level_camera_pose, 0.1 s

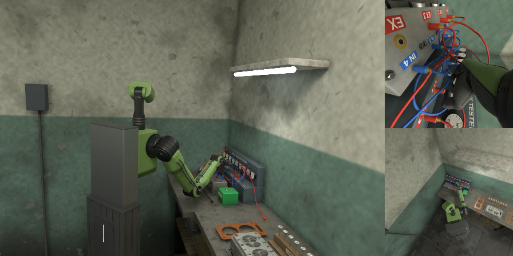R 313 569 1698, 83 52 18, -17 -7 98, 14, tips 17 26 107, 17 68 108, 6 44 74, -10 40 66. Base. Camera 1513, 1 16 99, 100 -5 0
R578642674583552518483493598014t500500500i500500500m500500500r500500500 B500500500

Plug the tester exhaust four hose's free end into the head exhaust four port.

R574636672582554518484492598014t500500499
